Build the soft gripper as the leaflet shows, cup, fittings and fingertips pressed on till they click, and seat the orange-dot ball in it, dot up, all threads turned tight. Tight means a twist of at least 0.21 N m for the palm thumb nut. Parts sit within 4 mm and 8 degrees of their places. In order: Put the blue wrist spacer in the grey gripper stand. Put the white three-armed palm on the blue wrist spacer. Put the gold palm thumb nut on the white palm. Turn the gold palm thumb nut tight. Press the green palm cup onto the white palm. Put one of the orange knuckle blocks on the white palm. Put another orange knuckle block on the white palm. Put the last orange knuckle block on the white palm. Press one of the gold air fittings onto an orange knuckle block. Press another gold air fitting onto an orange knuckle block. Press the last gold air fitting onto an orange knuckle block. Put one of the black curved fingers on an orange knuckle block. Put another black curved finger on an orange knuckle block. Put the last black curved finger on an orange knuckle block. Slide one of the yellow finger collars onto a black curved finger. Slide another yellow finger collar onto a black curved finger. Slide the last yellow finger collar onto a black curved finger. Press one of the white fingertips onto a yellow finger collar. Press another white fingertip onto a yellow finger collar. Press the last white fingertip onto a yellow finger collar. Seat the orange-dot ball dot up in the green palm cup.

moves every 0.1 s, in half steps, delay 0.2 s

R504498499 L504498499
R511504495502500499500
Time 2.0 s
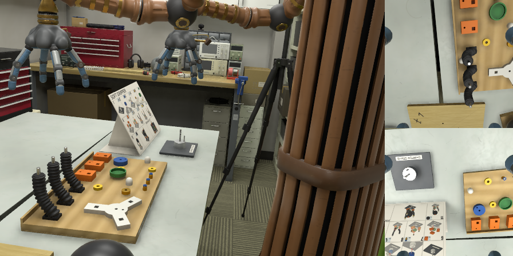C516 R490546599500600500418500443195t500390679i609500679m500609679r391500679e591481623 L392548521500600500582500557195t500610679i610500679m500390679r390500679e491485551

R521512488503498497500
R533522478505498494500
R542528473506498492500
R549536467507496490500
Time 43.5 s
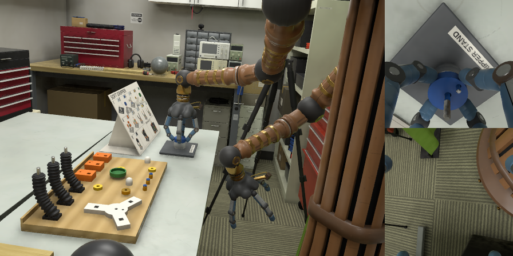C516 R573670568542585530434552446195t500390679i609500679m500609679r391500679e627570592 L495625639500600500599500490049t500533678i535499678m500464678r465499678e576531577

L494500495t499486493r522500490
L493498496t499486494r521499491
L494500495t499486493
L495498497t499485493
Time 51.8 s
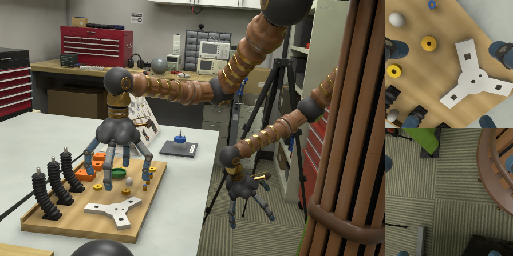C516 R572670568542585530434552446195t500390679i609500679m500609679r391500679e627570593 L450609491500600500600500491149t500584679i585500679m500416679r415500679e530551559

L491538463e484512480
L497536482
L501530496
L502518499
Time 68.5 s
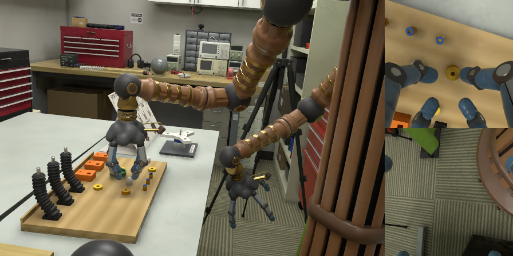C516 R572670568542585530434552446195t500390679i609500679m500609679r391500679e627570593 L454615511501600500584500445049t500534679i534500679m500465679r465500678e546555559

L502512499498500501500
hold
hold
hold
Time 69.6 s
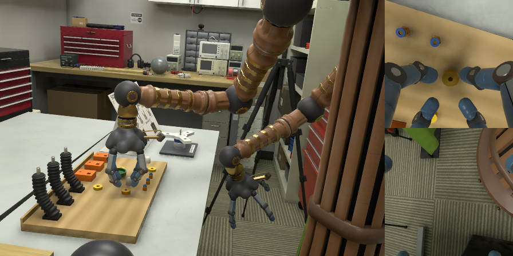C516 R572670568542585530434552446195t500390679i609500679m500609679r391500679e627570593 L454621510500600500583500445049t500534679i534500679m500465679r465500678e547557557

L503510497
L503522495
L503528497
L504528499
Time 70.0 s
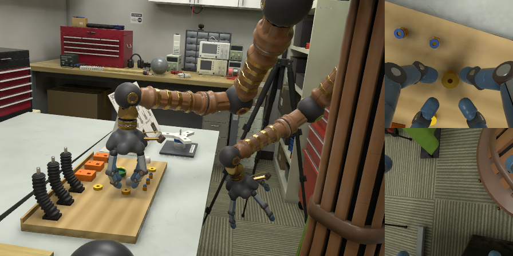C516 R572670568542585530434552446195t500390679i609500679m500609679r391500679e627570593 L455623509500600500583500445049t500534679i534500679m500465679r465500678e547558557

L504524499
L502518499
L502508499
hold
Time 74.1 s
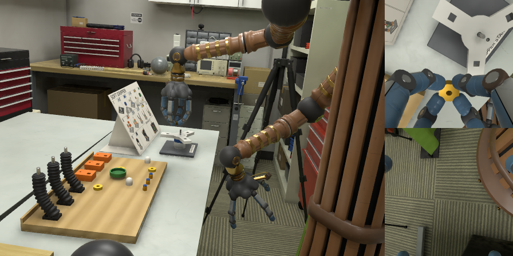C516 R573670568542585530434552446195t500390679i609500679m500609679r391500679e627570593 L488598618500600500535500594022t500520678i519499677m500479678r478500678e583497587

L518518555502472501500
L512532534502478499500
L506536513502484499500
L502530501
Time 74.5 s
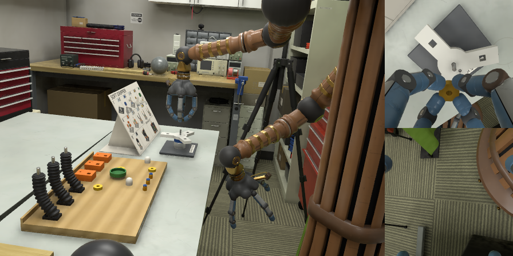C516 R572670568542586530434552446195t500390679i609500679m500609679r391500679e627570593 L494600638500600499504501600022t500520678i519499677m500479678r478500678e581498588

L501518498
L501506498
L499500498
hold
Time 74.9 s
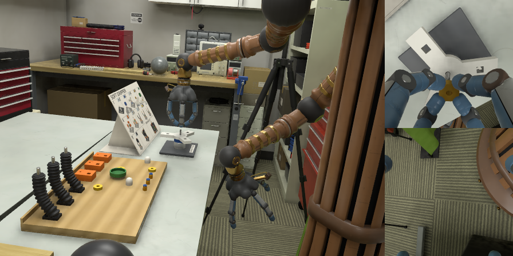C516 R572670568542585530434552446195t500390679i609500679m500609679r391500679e627570593 L495606640500600500497500600022t500520678i519499677m500479678r478500678e579502587

Li477501486m499523486r521501488
hold
hold
L499496496
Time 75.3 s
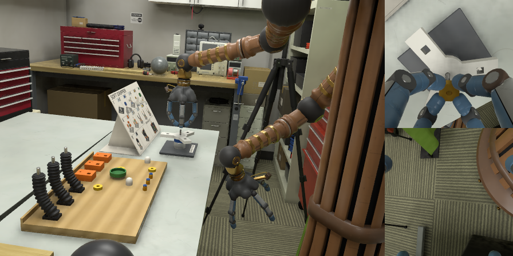C516 R572670568542585530434552446195t500390679i609500679m500609679r391500679e627570593 L495607640500600500497500600022t500520678i519500677m500479678r478500678e579502587

hold
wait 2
L499500498
L499504498
L499506498e488502501
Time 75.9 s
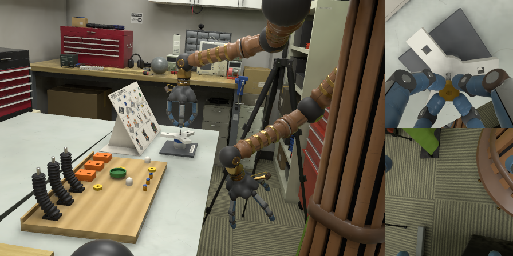C516 R572670568542585530434552446195t500390679i609500679m500609679r391500679e627570593 L494607640500600500497500600022t500520678i519500677m500479678r478500678e579502587

L501506498e490502501
L501506498e490504501
L501506498
L499506498
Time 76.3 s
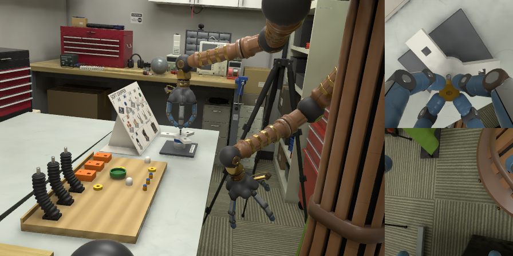C516 R572670568542585530434552446195t500390679i609500679m500609679r391500679e627570592 L494608640500600500497500600022t500520678i519500677m500479678r478500678e578502587

L499508498
L499508498
L501508498
L501508498
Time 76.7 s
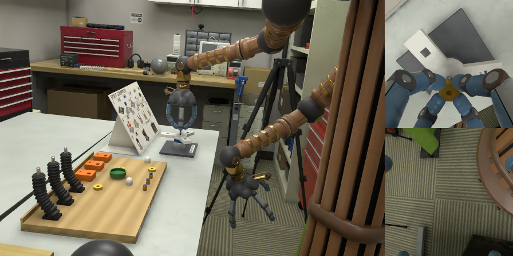C516 R572670568542585530434552446195t500390679i609500679m500609679r391500679e627570593 L494610640500600500497500600022t500520678i519500677m500479678r478500678e577503587

L501508498
L501508498
L501508498
L499508498
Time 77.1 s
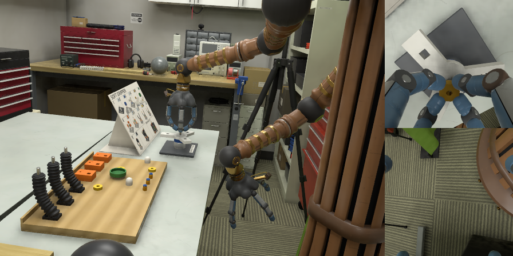C516 R572670568542585530434552446195t500390679i609500679m500609679r391500679e627570593 L494612640500600500497500600021t500520678i519500677m500479678r478500678e577505587

L499508498
L501508498
L501508498
L501506498
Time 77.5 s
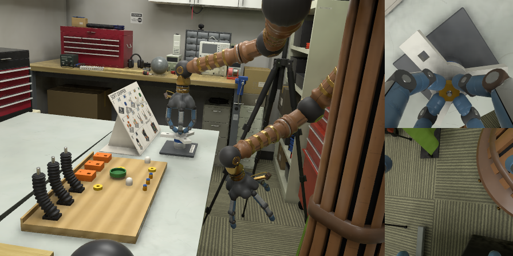C516 R572670568542585530434552446195t500390679i609500679m500609679r391500679e627570593 L494615640500600500498500600021t500520678i519500677m500479678r478500678e576506587

hold
L499498498
hold
Li476501485m501523487
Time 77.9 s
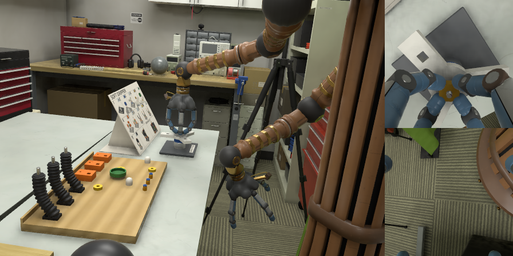C516 R573670568542585530434552446195t500390679i609500679m500609679r391500679e627570592 L494616640500600500498500600021t500520678i519500677m499479678r478500678e576507586

hold
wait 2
L499500498500542500500e501554483
L499500498500586500500e503608462
L499498498501598502500e497606459
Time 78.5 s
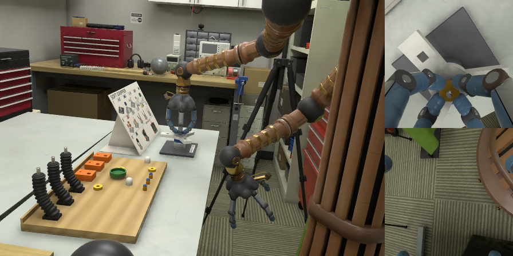C516 R573670568542585530434552446195t500390679i609500679m500609679r391500679e627570593 L494615640500600500497500600022t500520678i519500677m500479678r478500678e576507587

L499500496500598500500
L499500496502598499500
L499500496502598499500
L499500496500598500500i477501486m501522488r521499488
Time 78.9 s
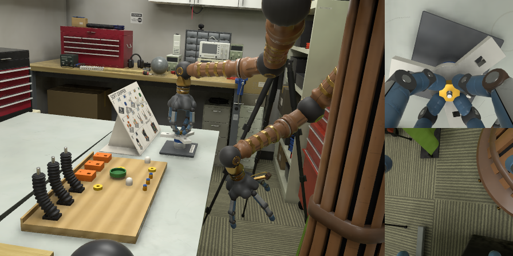C516 R573670568542586530434552446195t500390679i609500679m500609679r391500679e627570593 L494615640500600500554500584022t500520678i519500677m499479678r478500678e577526579

L499500496500596500500e487522489
L499500496500596500500
L497500497500596500500
L497500497500596500500e485522490
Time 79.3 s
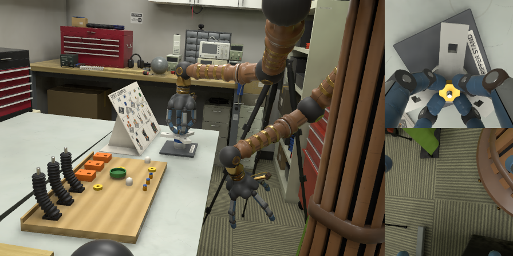C516 R573670568542586530434552446195t500390679i609500679m500609679r391500679e627569592 L494616640500600500599500516021t500520678i519500677m500479678r478500678e576531576

L497500497502598499500
L497500497502598499500t499484491i478500486m500521488r520500489
L495500497501600502500e482526487
L495500497501602502500
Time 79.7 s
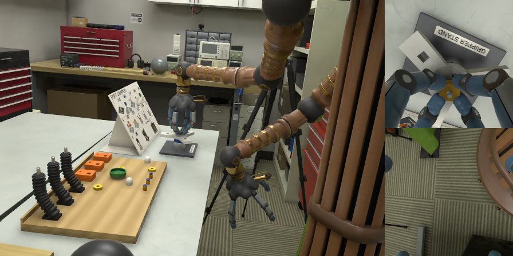C516 R573670568542586530434552446195t500390679i609500679m500609679r391500679e627570593 L494616640500600500584500445021t500520678i519500677m500479678r478500678e575537573

L495500497500600500500
L495500497500600500500e477522486
L495500497502602499500
L496500499502602499500
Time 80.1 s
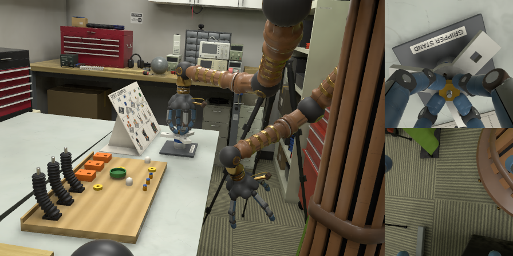C516 R573670568542586530434552446195t500390679i609500679m500609679r391500679e627570593 L495616640500600500522500402022t500521678i520500677m500479678r478500678e572543569

L496500499501602502500e477520486
L496500499502602501500
L496500499502602499500i476500485r518500490
L496500499500602500500e473518487
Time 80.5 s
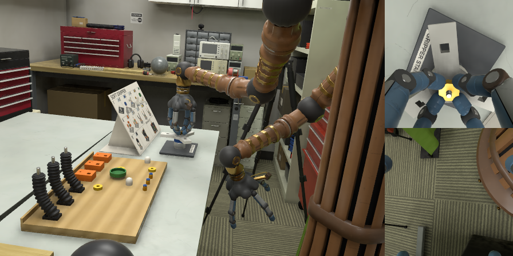C516 R572670568542585530434552446195t500390679i609500679m500609679r391500679e627570592 L494616639500600500447500415022t500520678i520500677m501479678r479500678e568549566

L498500501500600500500
L498500501502600499500
L498500501502602499500e475514486
L498500501502580499500
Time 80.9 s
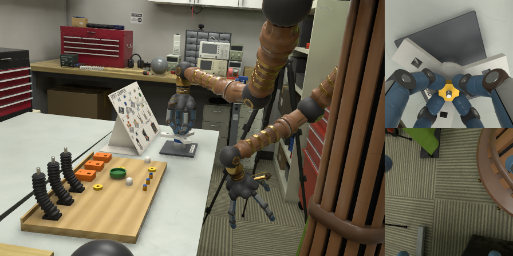C516 R572670568542585530434552446195t500390679i609500679m500609679r391500679e627570593 L494616639500600499403500477022t500520678i520500677m500479678r479499678e563553562

L500500500502538501500
hold
hold
L502498499500500500500
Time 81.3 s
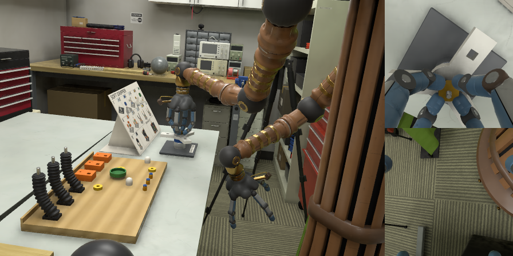C516 R572670568542585530434552446195t500390679i609500679m500609679r391500679e627570593 L494616639500600500405500531022t500520678i520499677m500478678r478499678e560557559

hold
hold
hold
L501498498
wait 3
L502498499t500485492i477501486m499521488r518501490
L500498500500496500500t500493496i489500494m500510495r509501496
L500500500500490500500t500501500i499500500m500500501r500499500
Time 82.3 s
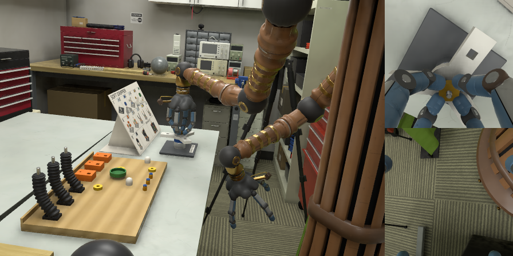C516 R572670568542585530434552446195t500390679i609500679m500609679r391500679e627570593 L494616639500600500405500532022t500520678i520500677m500479678r478500678e560557559

L500500500500478500500i501500500m500499500r499500500
L500500500500464500500t500501500i501500500m499499500r498501500
L500498500500436500500t500502499i501500499m499498499r498501499
L500496500500410500500t500503499i503499499m499498499r497501499e519476522
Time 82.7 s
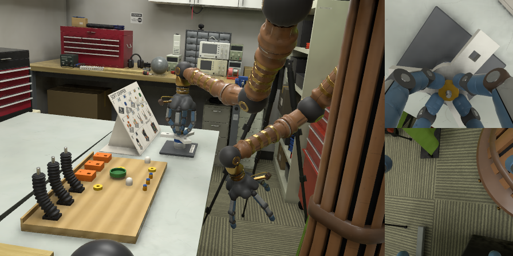C516 R572670568542585530434552446195t500390679i609500679m500609679r391500679e627570593 L494616640500600500403500523025t500521679i521500678m501477679r477499678e560556559

L502494499500400500500t500507500i507499500m499495499r494500500
L504496499500398500500t500506501i508499501m499495499r495500501
L502496499499398502500m500496500r497500501e519474522
L499498498498398501500i502500501m500499501
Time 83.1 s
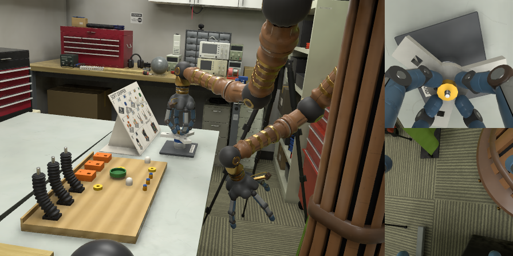C516 R572670568542585530434552446195t500390679i609500679m500609679r391500679e627570592 L494615640501600501411501454035t500527678i527500677m500472678r472500678e564553563

L502498499500398500500e515470523
L501498498500398500500t500501500
L504496499500400500500
L501496498498402501500e510470522
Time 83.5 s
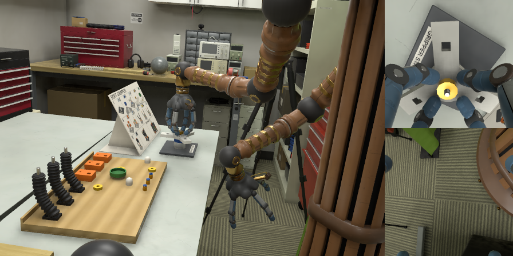C516 R572670568542585530434552446195t500390679i609500679m500609679r391500679e627570593 L494616640500600501471501404040t500529679i531500679m500470679r470500678e569548567

L499498498498402501500
L502498499500402500500
L502498499500404500500e507470519
L501496498500404500500
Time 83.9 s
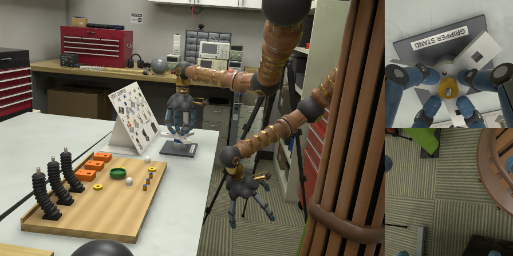C516 R572670568542585530434552446195t500390679i609500679m500609679r391500679e627570593 L494615640500600500546500411040t500530679i530500679m500470679r470500678e572542571

L501496498500402500500
L499498498498402501500e503472516
L500498500498404501500
L502498499500404500500
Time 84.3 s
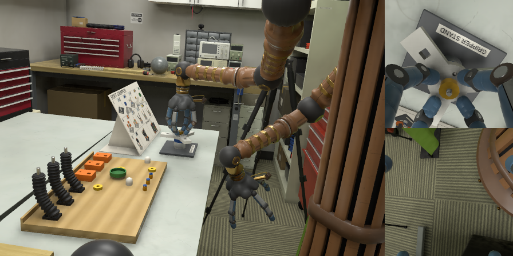C516 R572670568542585530434552446195t500390679i609500679m500609679r391500679e627570593 L494615640500600500591500458040t500530679i530500679m500470679r470500678e575536574

L501498498501402502500e502474514
L501496498501402502500
L501496498500404500500
L501498498500404500500e496474514
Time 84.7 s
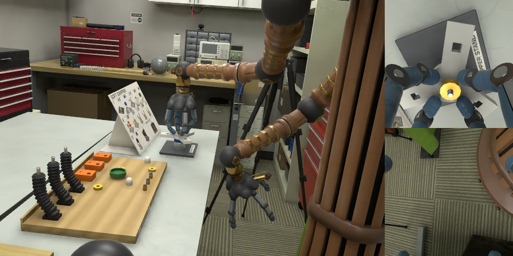C516 R572670568542585530434552446195t500390679i609500679m500609679r391500679e627570593 L494615640500600500591500540040t500530679i530500679m500470679r470500678e577530577

L501498498500404500500
L502498499500404500500
L499498498500406500500
L499498498500408500500e493476512
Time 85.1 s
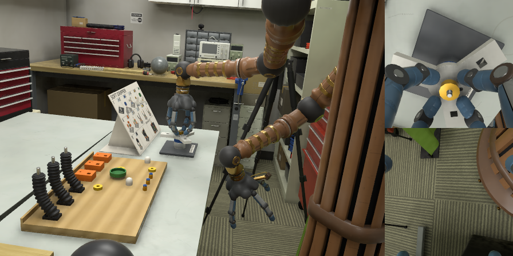C516 R572670568542585530434552446195t500390679i609500679m500609679r391500679e627569592 L494615640500600500548500588040t500530679i530500679m500470679r470500678e578525580

L501498498500408500500
L502500499500406500500e492468515
L501500498498406501500e485434527
L499500498498418501500e481418528
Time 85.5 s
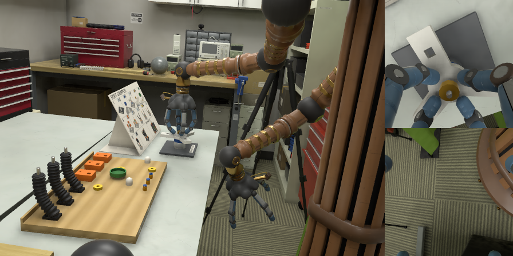C516 R572670568542585530434552446195t500390679i609500679m500609679r391500679e627570593 L494616640500600501469500595040t500530679i530500679m500470679r470500678e578520582

L502498499500456500500
hold
L501498498499500502500e492498502
Le492498502
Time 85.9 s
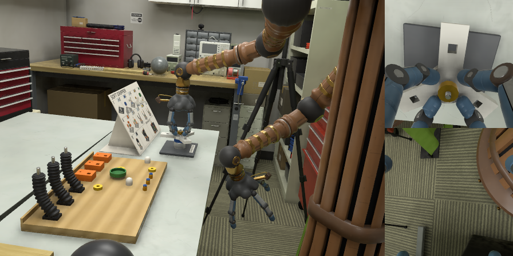C516 R572670568542585530434552446195t500390679i609500679m500609679r391500679e627570592 L494616640501600501429500570040t500530679i530500679m500470679r470500678e576507587

hold
Lt500497500i496500500m500504500r503500500
Lt500491500i491500500m500505500r508500500
Lt500491500i490500500m500506500r509500500
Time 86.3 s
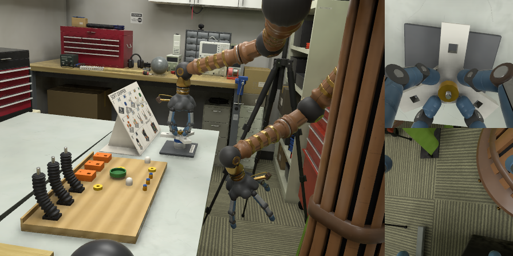C516 R572670568542585530434552446195t500390679i609500679m500609679r391500679e627570593 L494616640500600500429500570040t500530679i530500679m500470679r470500678e576506587

Lt500495500i495500500m500506500r505500500
Lt500497500i496500500m500506500r499500500
Lt500495497i491500495m500509495r509500495
Lt500488493i481500489m500518489r520500489
